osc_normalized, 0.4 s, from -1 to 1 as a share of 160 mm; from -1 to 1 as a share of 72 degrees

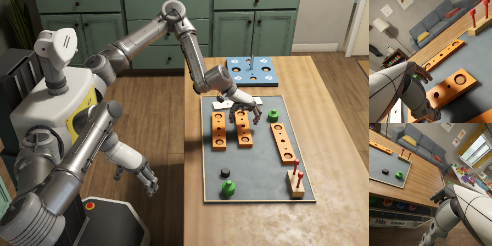R 378 -219 196, 0 0 -100, 98 -21 0, 104, tips 9 -10 133, 25 112 135, 7 113 135, -11 113 131. L 658 300 55, 1 0 -100, -98 -20 -1, 77, tips 11 -4 134, 26 -97 135, 7 -97 136, -11 -44 71. Base. Camera 699 -944 1052, -17 75 -63, 98 21 -2

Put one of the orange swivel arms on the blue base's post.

[0.000, 0.000, 0.000, 0.000, 0.000, 0.000, -1.00, 0.000, 0.000, 0.000, 0.000, 0.000, 0.000, 0.000, 0.000, 0.000, 0.000, 0.000, 0.000, 0.000, 0.001, -0.139, 0.000, 0.000, 0.000, 0.12, 0.013, -0.084, -0.002, 0.000, 0.087, -0.001, 0.000, 0.086, -0.001, 0.000, 0.000, 0.000, 0.000, 0.000, 0.000]
